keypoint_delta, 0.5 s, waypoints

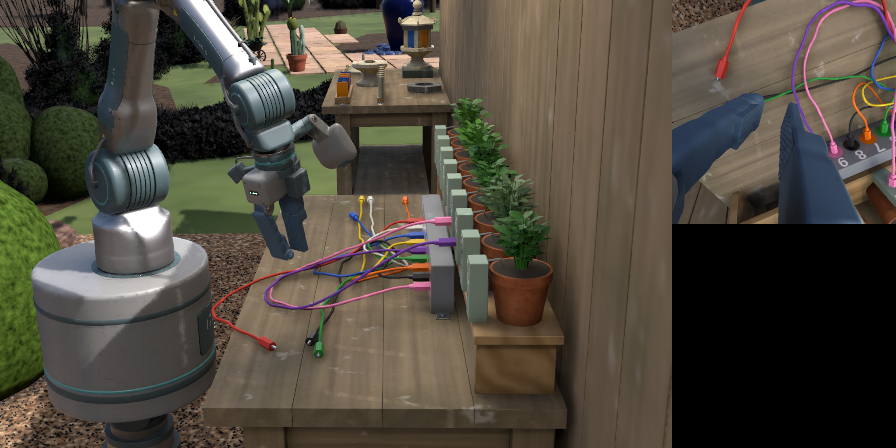R -77 458 1288, 15 97 18, 60 -23 77, 22. Base. Camera 610, -1 31 95, 100 3 0

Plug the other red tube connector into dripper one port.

R459568441499500497512501485 B500500500
